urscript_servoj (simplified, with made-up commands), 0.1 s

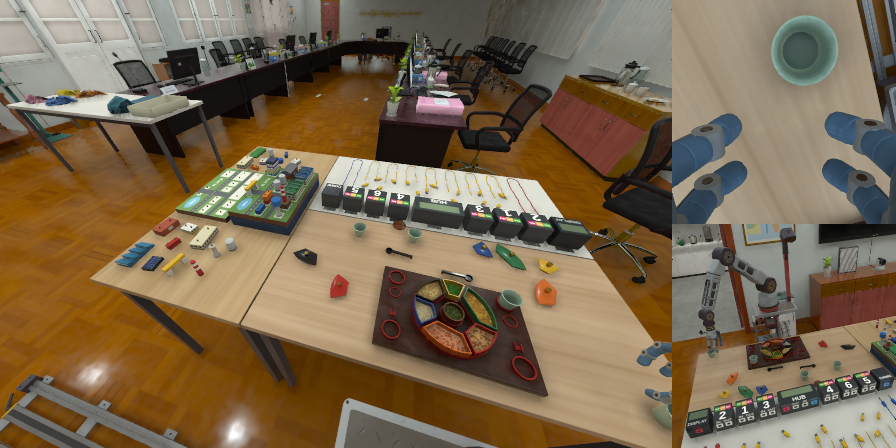R joints 54 44 107 0 30 146, 552 -437 94, 0 1 -100, -94 34 1, 55, tips 19 -36 147, 18 35 146, -18 35 147, -18 -35 147. Torso joints 496. Base. Head 15 42. Camera 246 212 674, 71 19 -67, 26 -97 0
servoj([0.9428, 0.7674, 1.8652, 0.0019, 0.5162, 2.5432])
rq_move(144)
set_thumb([0.019, -0.036, 0.147])
set_index([0.018, 0.035, 0.146])
set_middle([-0.018, 0.035, 0.147])
set_ring([-0.018, -0.035, 0.147])
set_torso([0.496])
set_base([0.000, 0.000, 0.0000])
set_head([0.2640, 0.7404])

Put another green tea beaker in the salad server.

servoj([1.0314, 0.8227, 1.7945, 0.0029, 0.5313, 2.5933])
set_index([0.018, 0.036, 0.146])
set_base([0.000, 0.000, -0.0001])
set_head([0.2650, 0.7391])
